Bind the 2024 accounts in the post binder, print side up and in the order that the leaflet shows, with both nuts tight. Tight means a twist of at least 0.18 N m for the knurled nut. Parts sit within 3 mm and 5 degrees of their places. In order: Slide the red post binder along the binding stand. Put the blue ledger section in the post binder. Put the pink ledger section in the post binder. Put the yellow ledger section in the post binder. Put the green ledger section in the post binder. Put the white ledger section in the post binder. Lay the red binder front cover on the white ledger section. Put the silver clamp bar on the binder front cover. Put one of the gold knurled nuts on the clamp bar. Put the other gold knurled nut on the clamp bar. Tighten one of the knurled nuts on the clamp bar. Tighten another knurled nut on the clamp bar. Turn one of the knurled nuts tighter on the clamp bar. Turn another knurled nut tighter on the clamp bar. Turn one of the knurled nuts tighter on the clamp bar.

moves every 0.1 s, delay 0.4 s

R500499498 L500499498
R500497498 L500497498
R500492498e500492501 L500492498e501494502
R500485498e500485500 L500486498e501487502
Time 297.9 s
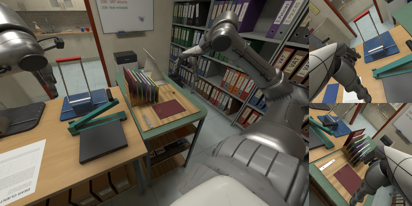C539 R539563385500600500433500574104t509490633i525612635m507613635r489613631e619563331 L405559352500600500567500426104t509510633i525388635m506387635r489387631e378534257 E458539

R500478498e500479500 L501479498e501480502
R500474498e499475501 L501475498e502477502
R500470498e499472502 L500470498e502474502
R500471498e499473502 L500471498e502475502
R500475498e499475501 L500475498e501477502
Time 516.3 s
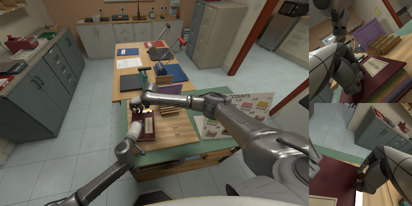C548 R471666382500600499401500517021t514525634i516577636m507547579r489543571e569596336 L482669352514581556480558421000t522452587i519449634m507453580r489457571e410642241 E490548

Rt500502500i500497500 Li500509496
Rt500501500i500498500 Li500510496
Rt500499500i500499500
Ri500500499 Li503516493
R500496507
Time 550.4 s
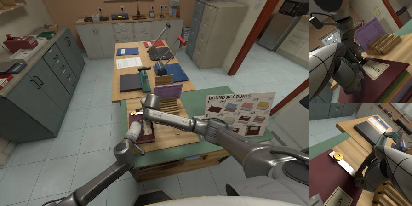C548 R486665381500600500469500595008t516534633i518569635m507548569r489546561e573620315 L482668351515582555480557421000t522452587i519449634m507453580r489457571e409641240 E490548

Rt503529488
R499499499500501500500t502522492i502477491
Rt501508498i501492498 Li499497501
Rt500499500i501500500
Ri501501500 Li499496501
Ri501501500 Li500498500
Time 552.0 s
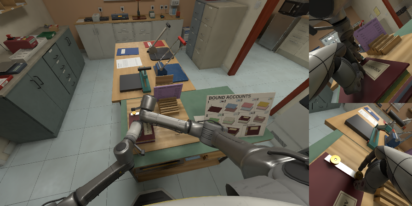C548 R486665381500600500483500599018t515527634i518575635m507549568r489546561e568622314 L482668351515582556480557421000t522453587i519450634m507453580r489457571e409642240 E490548

Rm500500502 Li499495502
hold
R501499499500499500500 Li499497501
R501499498500492500500m500499502 Li500502499
R501499498500486500500
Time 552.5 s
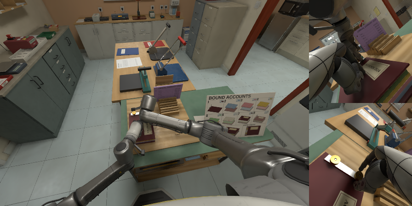C548 R486665381500600500483500599020t514526634i516576635m507548577r489544571e568622314 L482668351515582555480557421000t522453587i519449634m507453580r489457571e409642240 E490548

R502499499500483500500
R501499499500482500500 Li500502500
R501499499500481501500 Li500503499
R501499499500482501500 Li500502500
R501499499500482501500 Li500499500
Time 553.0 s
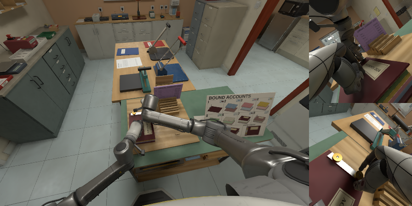C548 R486665381501600500470500595019t515526634i516576635m507547580r489544571e571621314 L482668351515582556480557421000t522452587i518448634m507453580r489457571e409642240 E490548

R501498499500482500500e513483512
R501499499500482500500
R501499500499482501500
R501499499499482501500
R501498499500483501500
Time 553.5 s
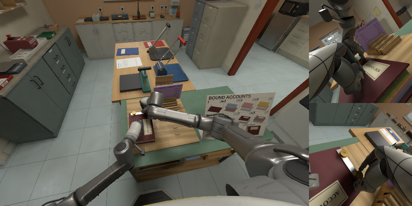C548 R486665381500600500440500580019t515526634i516576635m507547580r489544571e579616318 L482668351515582556480557421000t522452587i519450634m507453580r489457571e409642240 E490548

R501499499500490500500 Li499497501
Li499496501
hold
Li499496501
Rt501503500i500499500
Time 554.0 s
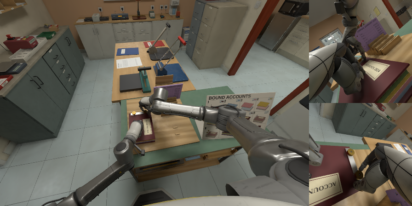C548 R486665381500600501418500557019t515526634i516576635m507547580r489544571e584607324 L482668351515582556480557421000t522453587i519450634m507453580r489457571e409642240 E490548

R500499499500499500500t501506500i500496500 Li499495502
R499499499i500492500
Rt501505500i500490500 Li499497501
Rt501504500i499500500 Li500502500
Rt501505499i501494499
R500500498500502500500t502517494i503483494m500500497r500500498 Li500502499
R500500499500508500500t503527489i505471489r500500497 Li500501500
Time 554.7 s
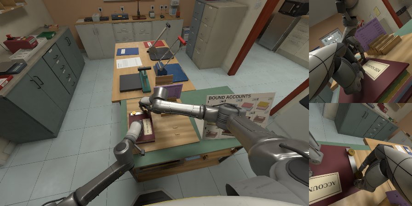C548 R486665381500600500417500556012t515531634i516573635m507547580r489544571e584606325 L482668351515582555480557421000t522452587i518446635m507453580r489457571e409642240 E490548

R500499499500515500500t503529488i505469487m500500496r500500497
R500499498500519500500t503530488i506469487m500500497r500500497 Li500501500
R499499498500520500500t503530488m500500497r500500497
R499499498500520500500t503530488i503468486m500500497r500500497
R500499498501520499500t503530488i506469487m500500497r500501497
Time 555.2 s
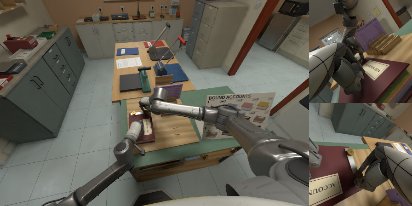C548 R486665381500600500422500562008t516534634i516569635m507547578r489544569e584607324 L482668351515582555480557421000t522452587i518448635m507453580r489457571e409641240 E490548

R500499498501521499500t503529488i506470487m500500497r500501497
R500499498500521500500t503528489i505471488m500500497r500501497e483511494
R500499498500520500500t503528489i505472488m500500497r500501497
R500499498500519499500t502527490i504472489m500500497
R498499498500512499500t503528489i499471487m500501498r500501498
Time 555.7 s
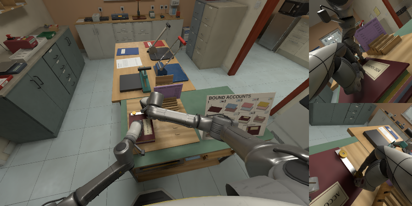C548 R486665381500600500449500586008t516534634i516569635m507547573r489544564e579616317 L482668351515582555480557421000t522452587i519448635m507453580r489457571e409641240 E490548

Rt504530488i495470486r500501499
Rt504530488m500502499
Rt505530488i505470488
Rt504523492i504478492
Rt501508498i501492498m500499500
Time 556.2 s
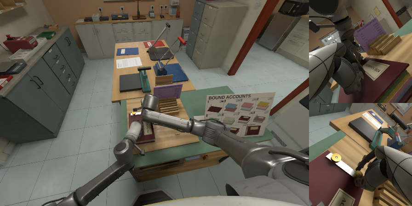C548 R486665381500600499476501597008t516534634i520569635m507548569r489546560e571621314 L482668351515582555480557421000t522452587i519448634m507453580r489457571e409641240 E490548

Rt500499500i500500499m500499501
Ri499500500
R501499499t500499500i500500499
hold
Rt499497500i500502500
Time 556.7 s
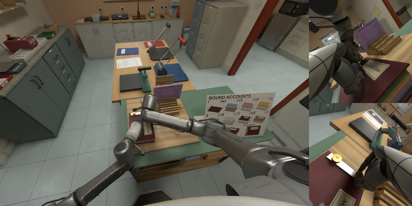C548 R486665381500600500476501597010t516533634i517570635m507548568r489546560e571621314 L482668351515582556480557421000t522452587i519448634m507453580r489457571e409641240 E490548

Rt499492499i500506500m500499503r500499503
Rt499493500i500507501m500500506r500499506
Rt499496500i500503500m500499508r500499506
Ri500499500m499500507r500499506
Rt500501500m499500505r500499505
Rr500499504
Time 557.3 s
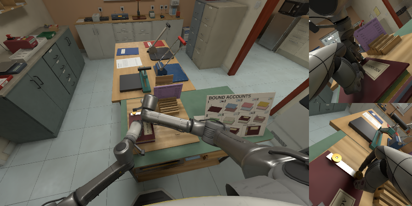C548 R486665381500600499476501597018t515527634i516575635m507547570r489546562e571621314 L482668351515582555480557421000t522452587i519448634m507453580r489457571e409641240 E490548

Rm500500502
hold
hold
R500499499501493500500
R500499499501486500500
R501499499500483501500
